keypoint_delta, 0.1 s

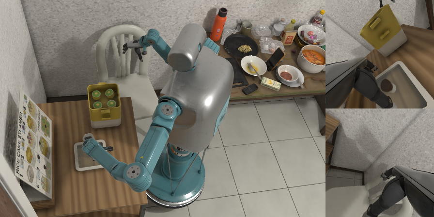R -5 1492 1416, 0 100 0, -88 0 47, 96, tips 15 -12 123, 21 106 124, 4 106 125. L -183 1550 821, -3 100 -1, 37 0 -93, 71, tips 15 12 123, 15 -104 124, 6 -44 74. Base. Camera 1624, 9 81 57, 99 -12 0

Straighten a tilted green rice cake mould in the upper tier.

R500500500 L501497500493499503502499497t500496501i500502501m500500500 B500500500
